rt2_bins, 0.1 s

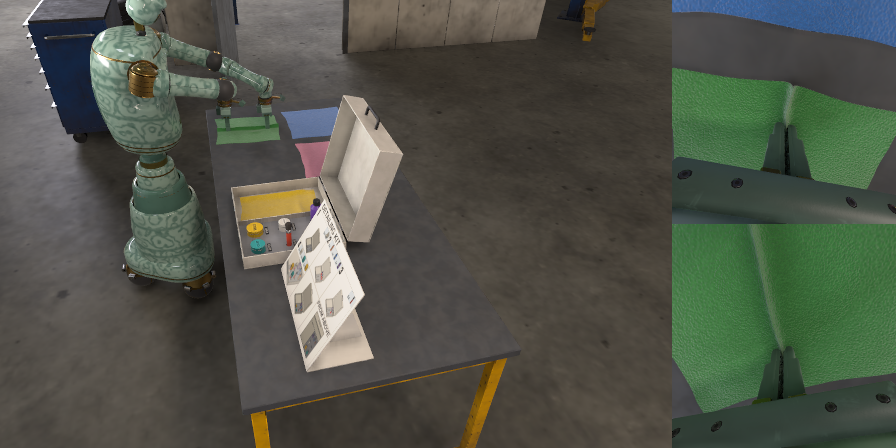R 361 109 13, 0 -1 -100, -8 -100 1, 2. L 552 92 13, 0 0 -100, -8 -100 0, 2. Base. Camera 287 -2178 1160, 21 76 -61, 97 -25 1

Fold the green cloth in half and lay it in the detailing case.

0 128 128 128 128 128 128 249 128 128 128 128 128 128 250 128 128 128
